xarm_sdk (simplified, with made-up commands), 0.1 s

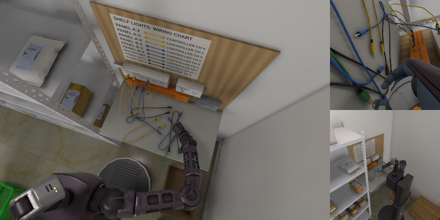R 523 -327 899, 48 -12 -87, 33 94 5, 11, tips 12 22 104, 13 56 105, 5 36 62, -9 34 55, -18 33 50. Base. Camera 250 -314 1977, 31 10 -94, 31 -95 1
arm.set_servo_cartesian([523.2, -326.5, 899.4, 176.7, 29.6, 159.1])
arm.set_gripper_position(121)
arm.move_thumb(12.5, 22.1, 104.4)
arm.move_index(12.7, 56.0, 105.0)
arm.move_middle(5.3, 36.3, 62.5)
arm.move_ring(-8.5, 33.9, 55.4)
arm.move_little(-18.2, 32.6, 50.2)
base.move(0.0, 0.0, 0.0)

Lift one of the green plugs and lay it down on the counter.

arm.set_servo_cartesian([523.2, -328.7, 892.7, 179.8, 37.0, 166.3])
arm.set_gripper_position(125)
arm.move_thumb(12.5, 22.3, 104.5)
arm.move_index(12.1, 56.7, 105.0)
arm.move_middle(5.2, 36.2, 62.5)
arm.move_ring(-8.5, 34.0, 55.3)
arm.move_little(-17.1, 32.6, 49.6)
